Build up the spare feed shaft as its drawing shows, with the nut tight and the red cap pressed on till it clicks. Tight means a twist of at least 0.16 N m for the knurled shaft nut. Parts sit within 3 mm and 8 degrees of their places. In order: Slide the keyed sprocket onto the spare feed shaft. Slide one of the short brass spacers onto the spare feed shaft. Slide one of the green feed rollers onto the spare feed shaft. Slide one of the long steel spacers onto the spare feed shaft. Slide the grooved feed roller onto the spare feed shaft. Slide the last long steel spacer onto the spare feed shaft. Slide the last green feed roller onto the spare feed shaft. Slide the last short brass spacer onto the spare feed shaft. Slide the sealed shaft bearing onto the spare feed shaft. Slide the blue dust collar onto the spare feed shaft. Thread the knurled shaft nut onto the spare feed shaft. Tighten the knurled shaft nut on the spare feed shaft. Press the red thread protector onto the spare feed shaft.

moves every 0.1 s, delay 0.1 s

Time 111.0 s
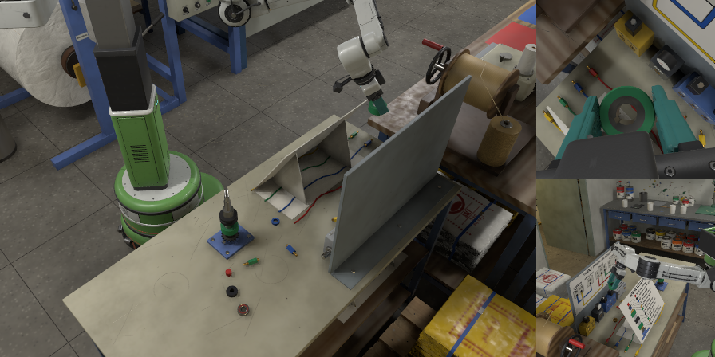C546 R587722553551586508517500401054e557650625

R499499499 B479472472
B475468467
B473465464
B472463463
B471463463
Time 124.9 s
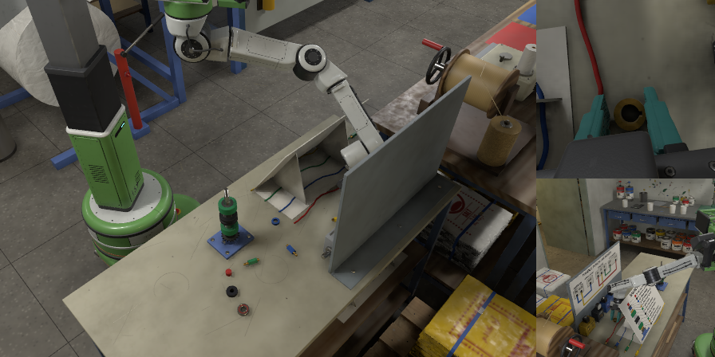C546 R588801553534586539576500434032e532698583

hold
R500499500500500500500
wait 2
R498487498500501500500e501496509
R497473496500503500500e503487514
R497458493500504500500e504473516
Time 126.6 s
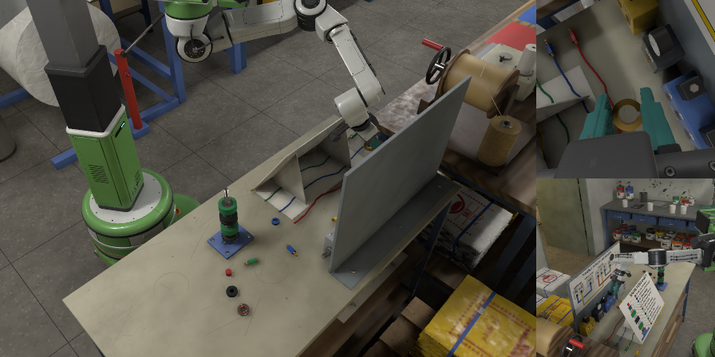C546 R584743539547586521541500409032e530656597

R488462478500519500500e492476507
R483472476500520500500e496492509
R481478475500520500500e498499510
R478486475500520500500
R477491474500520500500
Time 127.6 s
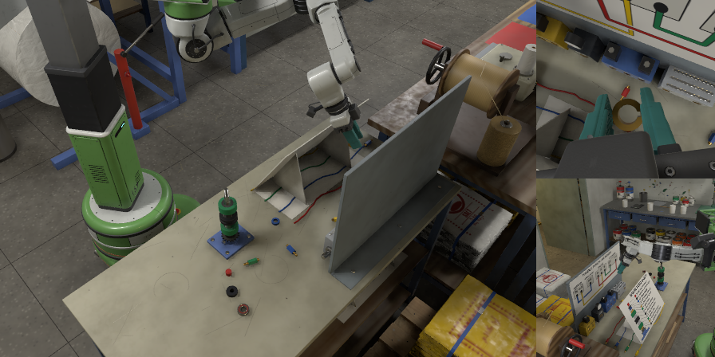C546 R563725513549586486472501404032e528650600

R474500475500520500500e502503496
R474499475500520500500e502503496
R473499476500520501500e502504495
R472499477500520501500e502504495
R472499478499520500500e502505495
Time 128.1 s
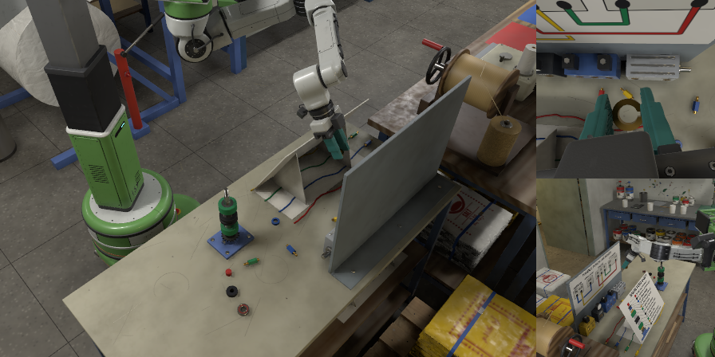C546 R550724501541586470440501420032e529652598

R470500479499520500500
R470500480500519500500
R469500482500520500500
R468500483500520500500
R467501486500520501500e502506494
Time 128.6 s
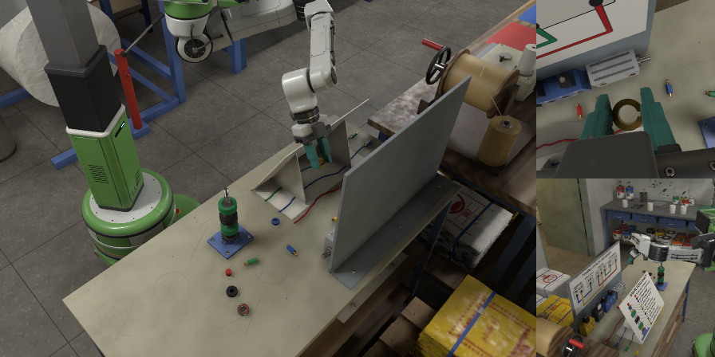C546 R534724490528586457415501447032e531655595

R465501486500520501500e502505493
R465501488500520500500e502506493
R465501490500519500500e503509494
R464501492500519500500e503510494
R462501493500520500500e503509493
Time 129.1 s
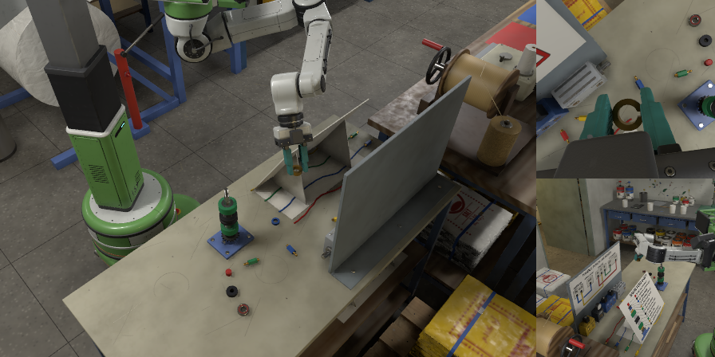C546 R517725484511586450402500479032e532659591

R462502495500520501500e502509492
R462503498500520501500e502509493
R462503500500520500500
R461503500500520500500
R461503500500520500500
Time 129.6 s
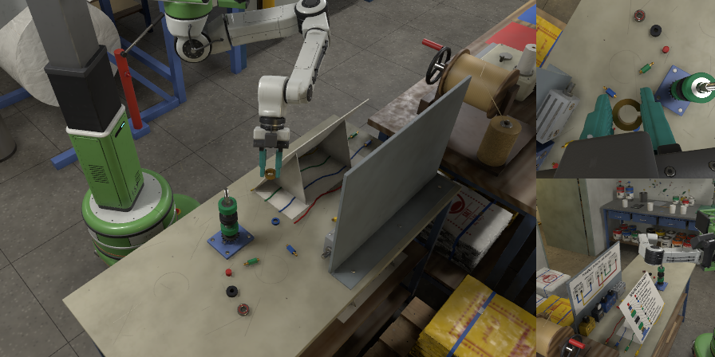C546 R497726482493586449401501515032e533664586

R461503501500520501500e501511486
R460503502500520500500e501508485
R461504502500519500500e501508484
R462507502500518500500
R466510502501517501500
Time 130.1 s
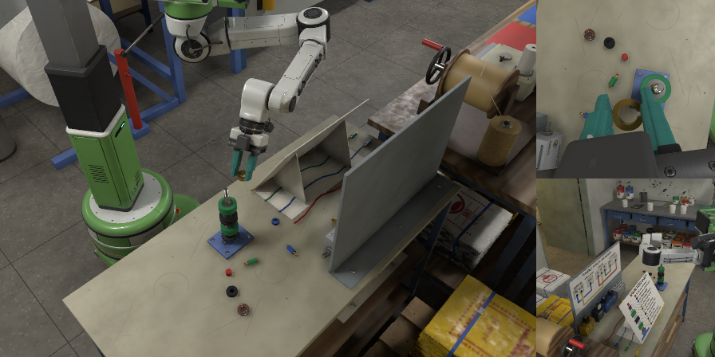C546 R477729483476586455412501548032e533669578

R476514501500513501500
R486516500500507500500
R494512500500503500500
hold
hold
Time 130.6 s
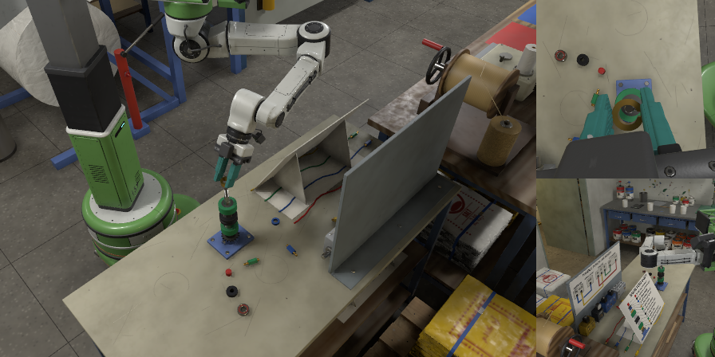C546 R467735483468586460421500562032e534675574

hold
R499509499e499501496
R499519498
R499526498
R499526500
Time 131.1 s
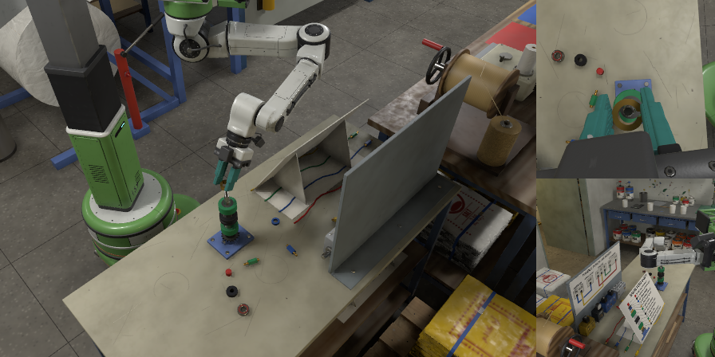C546 R467740482468586460421500562032e533679572

R499523501
R500518500
R500510500
R500503500
hold
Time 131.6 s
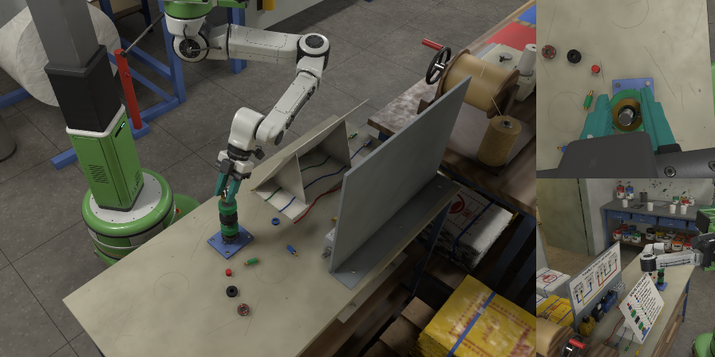C546 R467750482468586460421500562032e533684572

hold
R500500500e500497499
R500501500e500497499
R500503500
R500504500
R500505500
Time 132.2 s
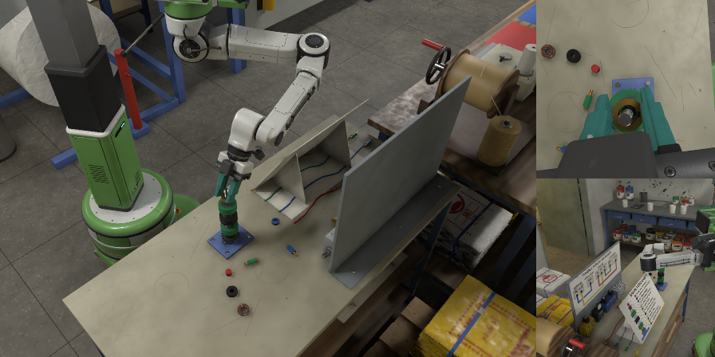C546 R467750482468586460421500562032e533684572

R500505500
R500506500
R500506500
R500506500
R500505500
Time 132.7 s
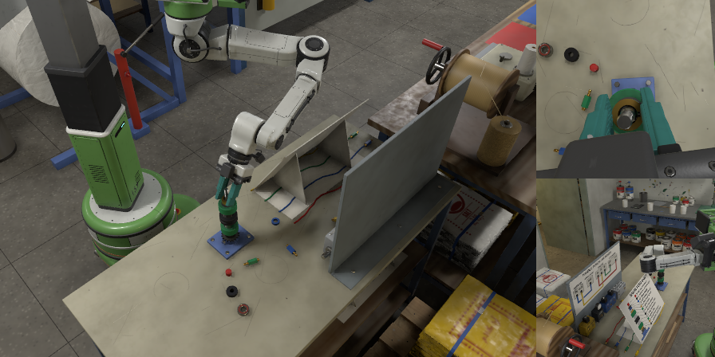C546 R467754482468586460421500562032e533686571

hold
hold
hold
R500500500500501500515
hold
hold
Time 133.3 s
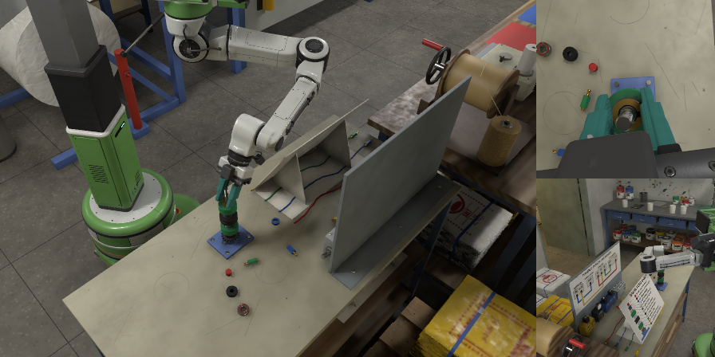C546 R467755482468586460422500562032e533687571

R500501500
hold
hold
hold
hold
R507494510500499500508
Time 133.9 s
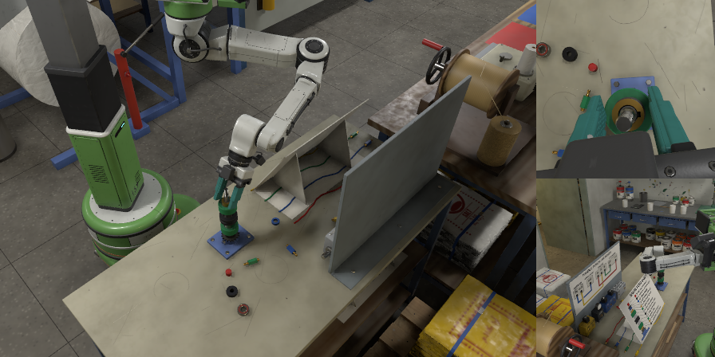C546 R467755482468586460422500562047e533687571

R514486518500498500500
R514474516499493500500e504479527
R507467506498487500500e502473514
R496466489498483501500e500472492
R490471473497481501500
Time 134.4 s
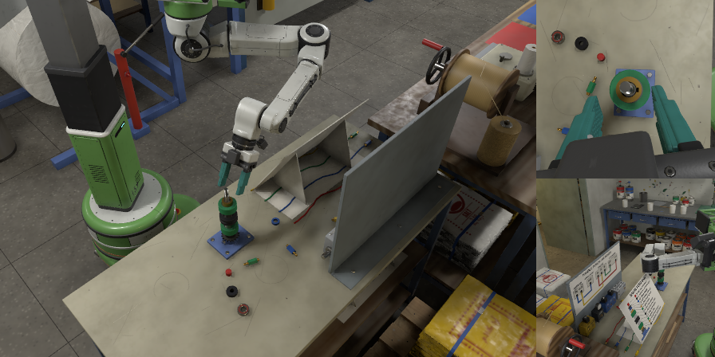C546 R471742486474585453413500549055e534677579

R493479461497480501500
R501484458497480501500e494492463
R511490456497480501500e493497466
R518494454497480501500e492499468
R525498455496480500500e493502473
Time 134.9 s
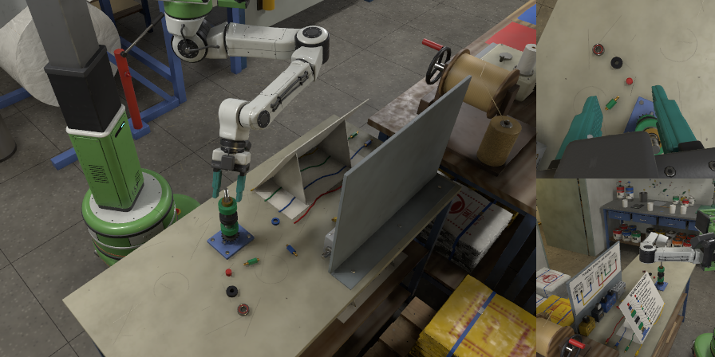C546 R474735464491582443401500515055e531673560

R529501459496480500500e492505475
R534504466496480500500e495507484
R538508474497480500500e496507488
R541510486497481499500
R542513496497483499500
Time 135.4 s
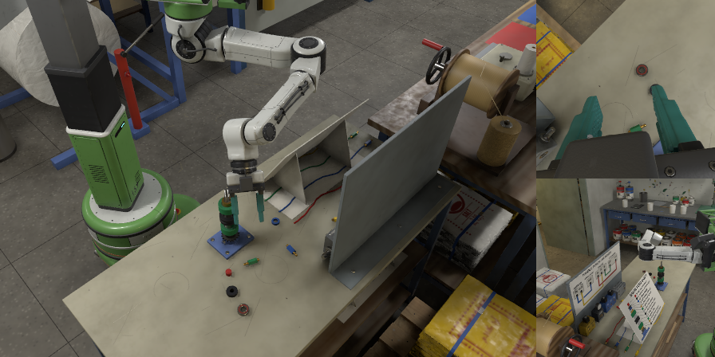C546 R491738449512578439402500480055e529676552

R536511501498486499500
R526508501499490499500
R513504501499495499500
hold
hold
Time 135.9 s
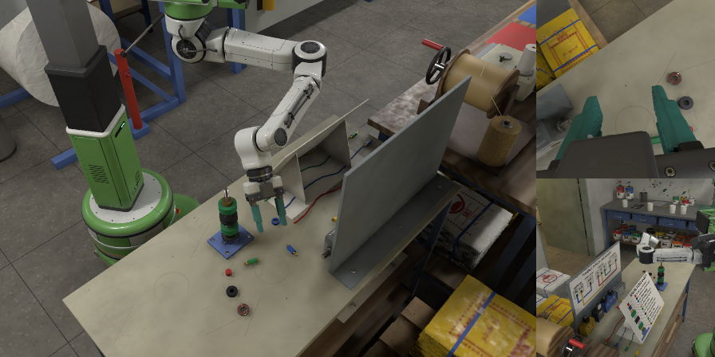C546 R503741449522577440406500466055e530680555

hold
B498498500
B493494502
B486488504
B480482506
B474477508
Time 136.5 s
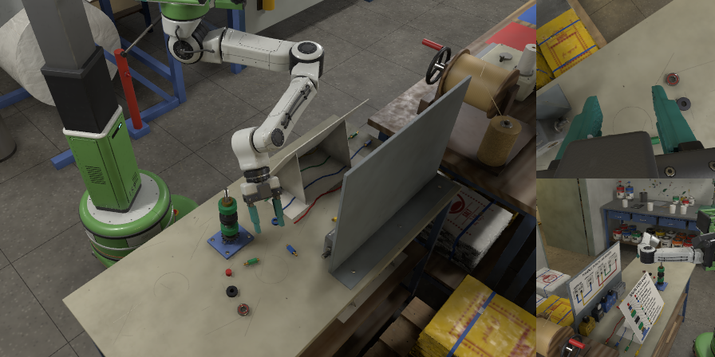C546 R499741447523577440406500465055e524680553

B469472510
B465469511
B463467511
B462466512
B463467512
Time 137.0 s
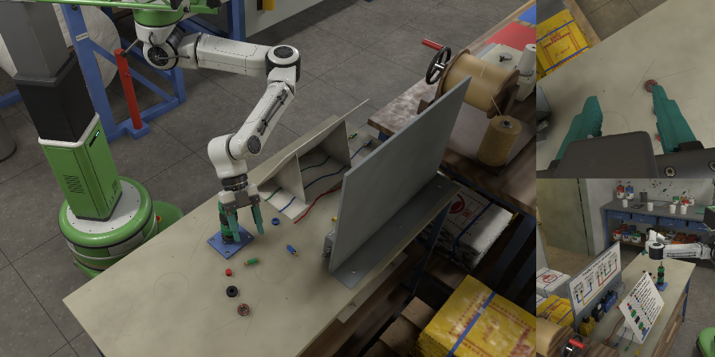C546 R484741440525577441408500461055e504680546

B465469511
B468472510
B473476508
B480481506
B486488504
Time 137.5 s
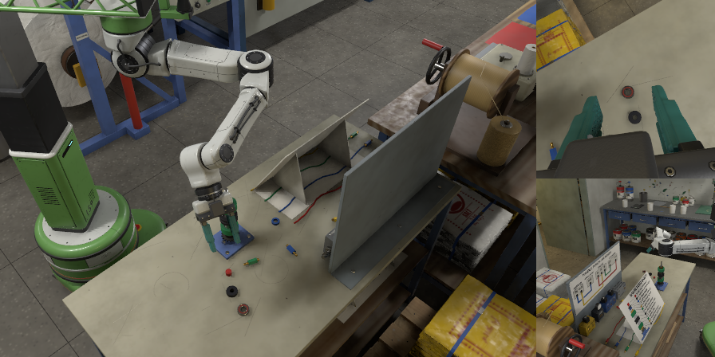C546 R471741432527577442409500458055e488680540

B493494502
hold
hold
hold
hold
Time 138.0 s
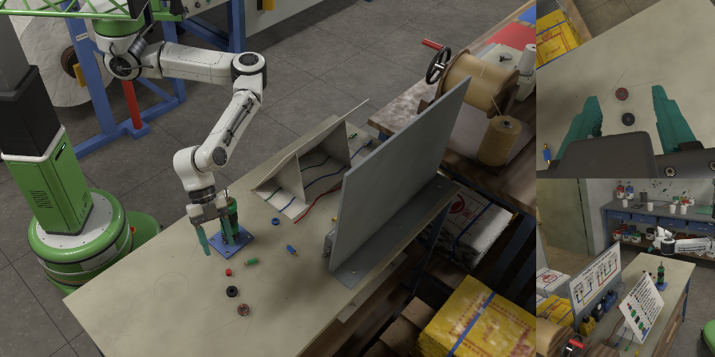C546 R469741431528577442410500457055e486680539

hold
Re498475495
Re495459489
Re493458488
Re492465489
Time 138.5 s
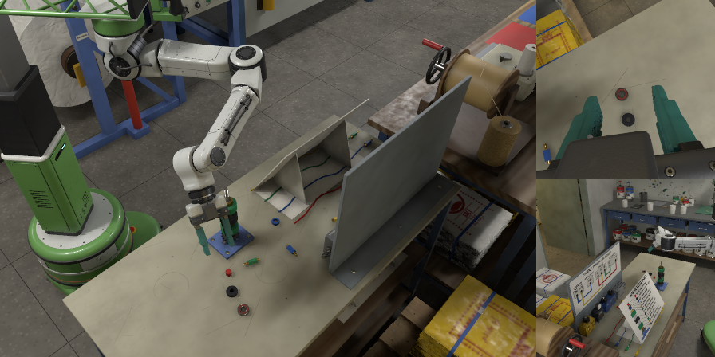C546 R469741431528576442410501457055e485668536

Re490466488
Re490470489
hold
hold
hold
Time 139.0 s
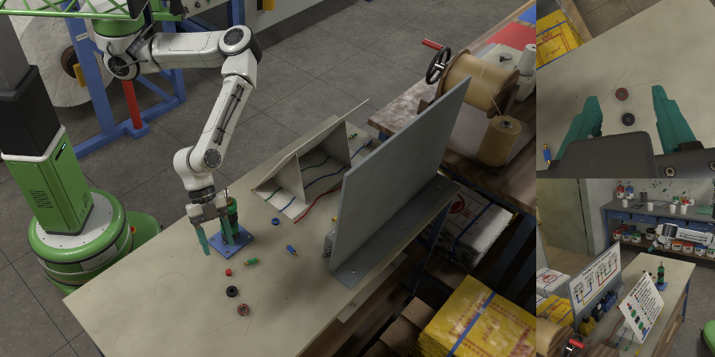C546 R469741431528577442410500457055e481657532

hold
R503510500500498500500e500506496
R506523499499495500500e501516492
R507536498499492500500e502529488
R506543498499490499500e501536485
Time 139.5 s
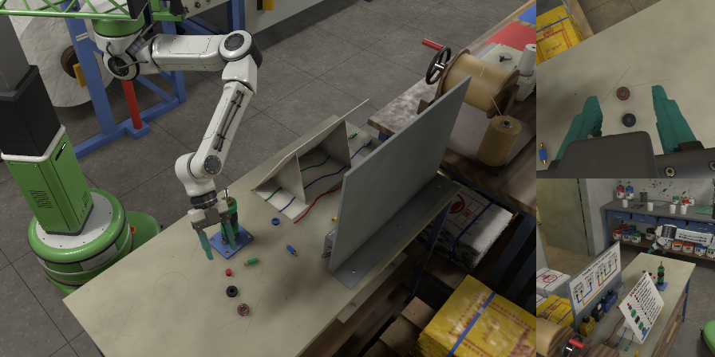C546 R471750431531576443412500452055e482663529

R506550499499489499500e499542483
R504552500499489499500e497544483
R505552500499488499500e495545485
R505550498499489499500e492545485
R506547496499491499500e490539485
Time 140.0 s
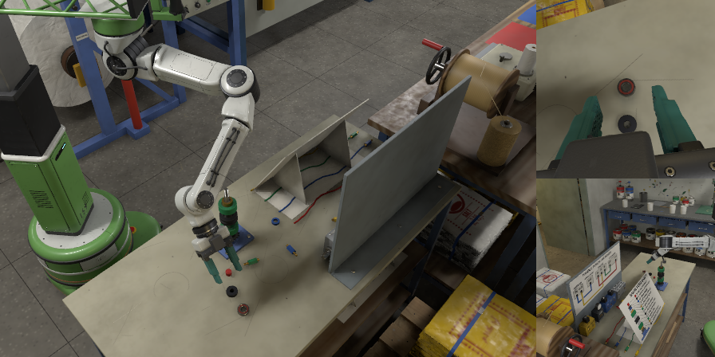C546 R474776430543575449424500435055e480685521

R508542495499493499500e489534486
R508531493499495499500
R507521494500497500500
R504510496
hold
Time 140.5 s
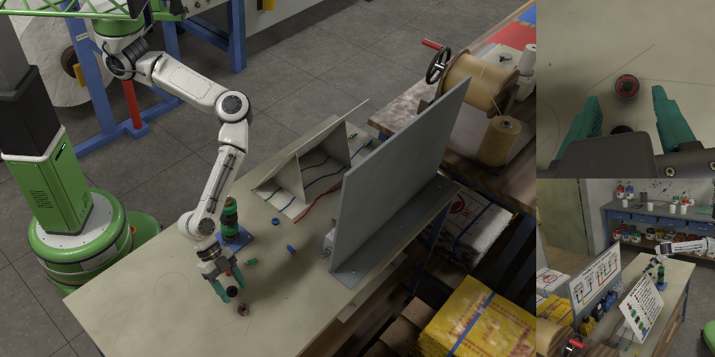C546 R477791427547574453429500429055e476697516

hold
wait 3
R501499501
hold
hold
hold
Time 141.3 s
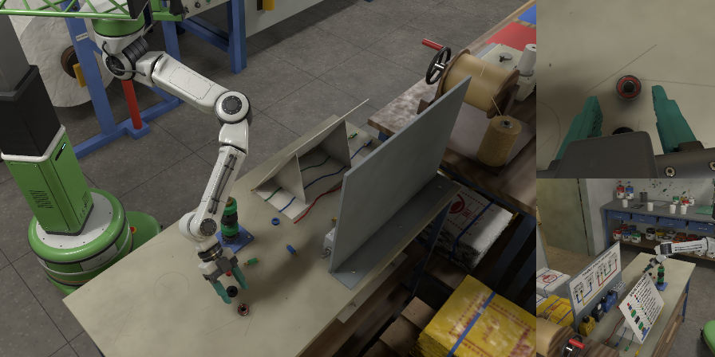C546 R478791427547574453429500429055e476697517

R503506496
R507513491
R510518488
R511518487e490512489
R510515489
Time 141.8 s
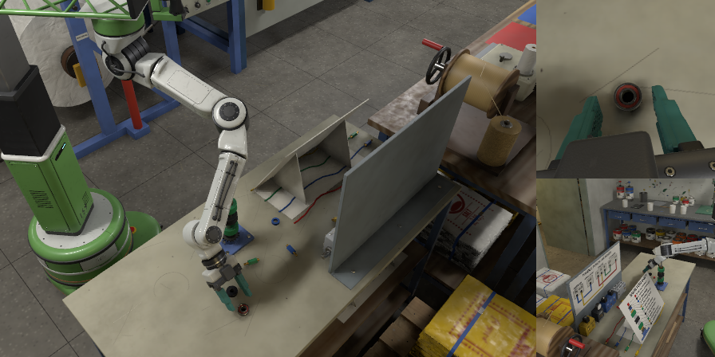C546 R482798423547574453429500429055e473702513

R507511492499500500460
R505506496499500500460
R502503499500500500460
hold
R499500500500500500460
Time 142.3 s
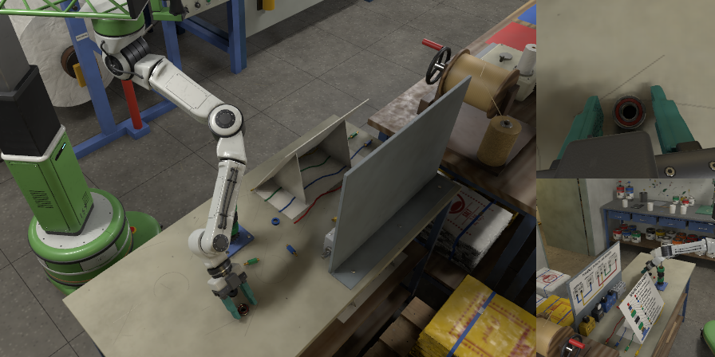C546 R484801421547574452429500429043e471705512

R499500500500500500460
R500500500500500500466
hold
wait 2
R499487501
R499473503e509480504
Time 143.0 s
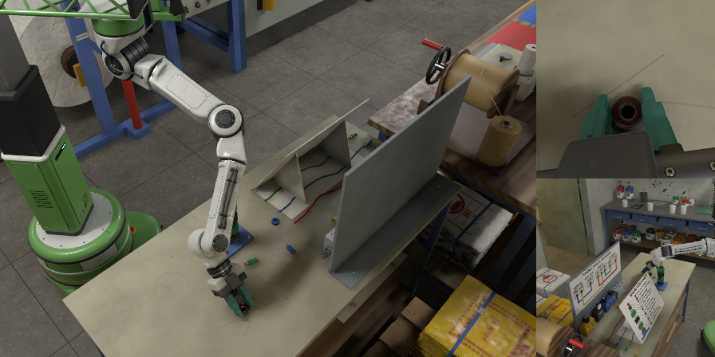C546 R484801421547574452429500429033e471704512

R499459508500498500500e514470510
R498453514500497500500e516467515
R497449519500497500500e516464518
R497448521500497500500e514461518
R496449524500496500500e512461519
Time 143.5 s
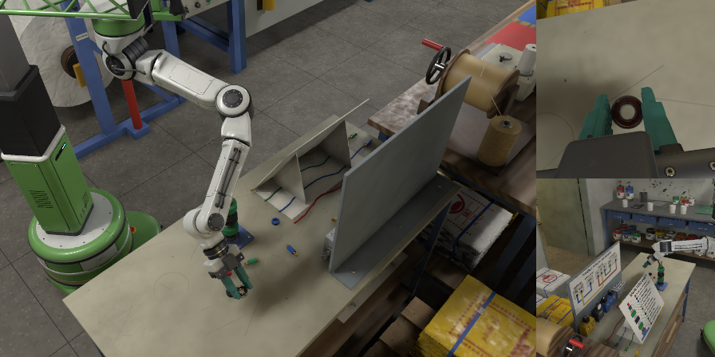C546 R482778427549574454432500427033e479686520

R495450527500495500500e511464520
R495453530500495500500e509465523
R494456534500495500500e507464524
R493465541501494500500
R492472547501494500500
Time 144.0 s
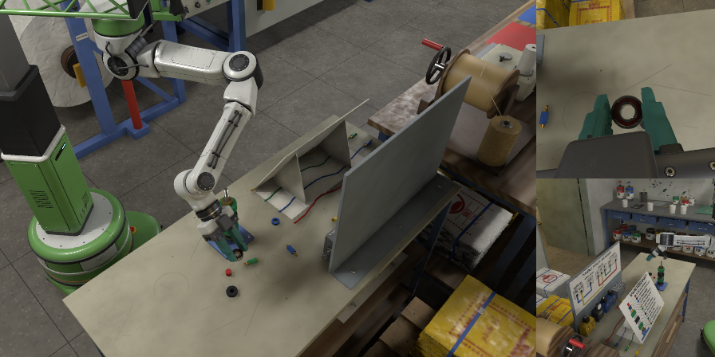C546 R480754443552574457438499422033e484668532

R491481551500495500500e506479533
R490484553500495500500e504480532
R490480551500495500500e502478532
R491474548500495500500e500475534
R492470543500495500500e497473532
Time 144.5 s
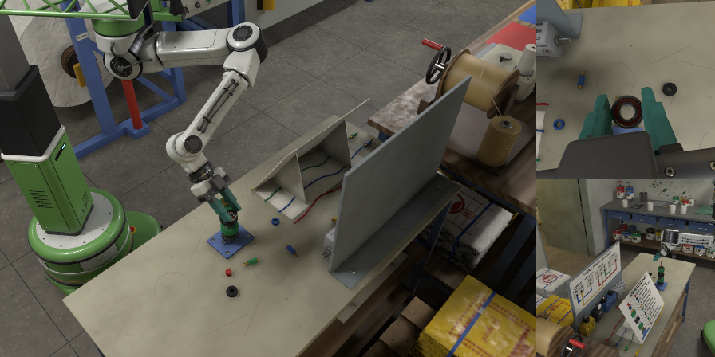C546 R475743469556574462445499417033e485657550

R493473539501495500500e498483532
R494485529e502502528
R496499519500498500500
R498504509
hold
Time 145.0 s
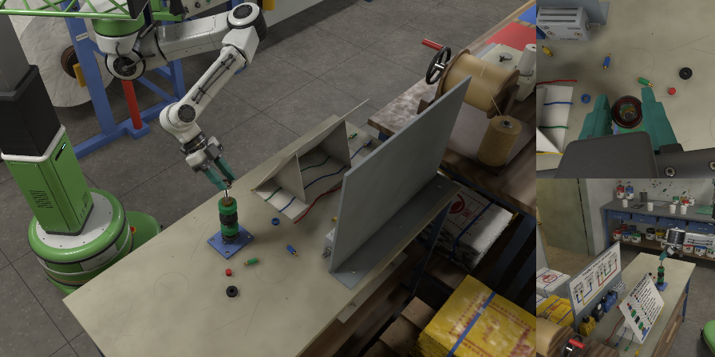C546 R472736484558574466449500414033e485656561

hold
hold
R500509499
R499519498
R499522498
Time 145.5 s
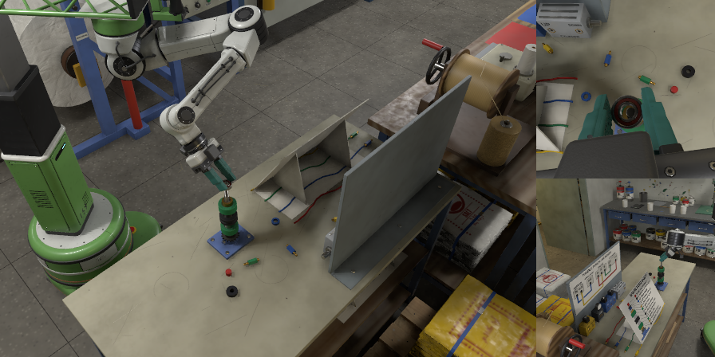C546 R471740484558574466450500414033e486659560

R500518499e502514492
R500510500
hold
hold
hold
hold
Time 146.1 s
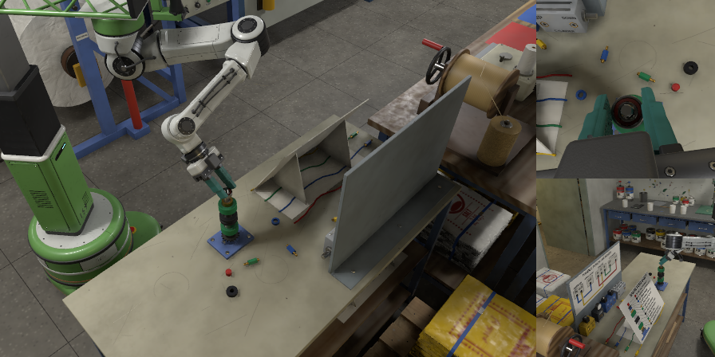C546 R471745484558574466450500414033e487663558

R500500500
R500502500
R500504500
R500505500
R500505500
R499506500
